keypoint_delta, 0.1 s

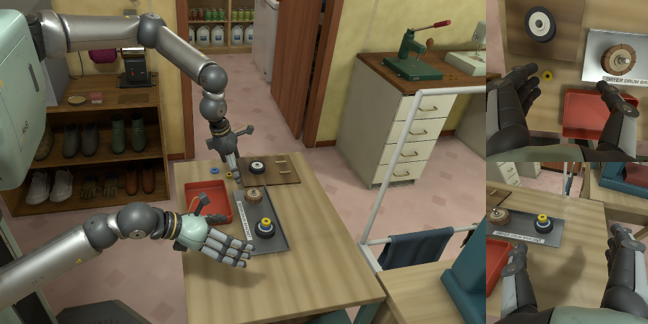R 3 646 561, 84 47 26, 38 -17 -91, 126, tips 0 -76 145, 23 74 147, 0 74 147, -23 74 147. L 0 686 882, 26 96 11, 23 5 -97, 93, tips 0 58 145, 23 -52 147, 0 -52 146, -23 -52 146. Base. Camera 769, 3 60 80, 100 -4 0

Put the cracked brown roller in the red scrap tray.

R500500500t500500500i500500500m500500500r500500500 L521500474495499505506502487t500492500i500504500m500504500r500504500 B500500500
